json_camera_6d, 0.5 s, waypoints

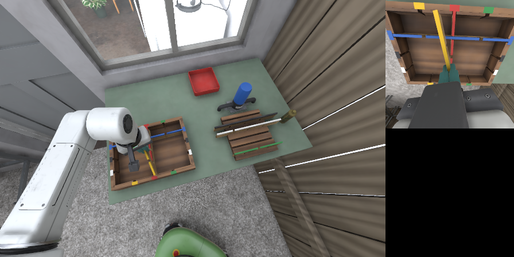R -183 75 537, 1 38 92, 88 -44 17, 5. Base. Head 27 67. Camera 644, 0 -38 -92
{"arm": {"position": [-0.183, 0.075, 0.537], "rotation": [-0.471, -0.813, 0.343, 0.882, -0.438, 0.175], "gripper": 0.005}, "base": [0.000, 0.000, 0.000], "head": [0.465, 1.176]}

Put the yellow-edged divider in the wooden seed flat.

{"arm": {"position": [-0.253, 0.088, 0.546], "rotation": [-0.262, -0.890, 0.372, 0.965, -0.243, 0.098], "gripper": 0.000}, "base": [0.000, 0.000, 0.000], "head": [0.462, 1.176]}
